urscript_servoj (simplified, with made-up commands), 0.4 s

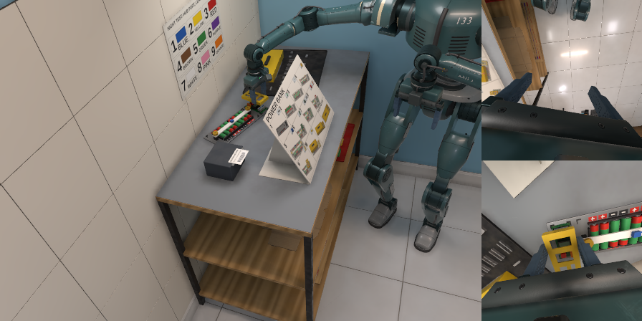R joints 43 75 -46 71 80 -85 82, 417 -584 73, -1 0 -100, 100 0 -1, 55. L joints 86 26 -75 106 91 -104 79, 411 67 223, 0 0 -100, 0 100 0, 110. Torso joints 416. Base. Camera 1459 401 1044, -49 -55 -68, -66 74 -13
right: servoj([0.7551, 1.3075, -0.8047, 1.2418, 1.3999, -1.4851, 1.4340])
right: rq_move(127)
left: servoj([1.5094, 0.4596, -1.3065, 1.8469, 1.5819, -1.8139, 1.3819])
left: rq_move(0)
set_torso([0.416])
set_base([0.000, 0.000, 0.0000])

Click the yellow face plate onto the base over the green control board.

right: servoj([0.7463, 1.2833, -0.8490, 1.2157, 1.4008, -1.4236, 1.4474])
right: rq_move(141)
left: servoj([1.5060, 0.4603, -1.3085, 1.8476, 1.5788, -1.8110, 1.3812])
set_torso([0.418])
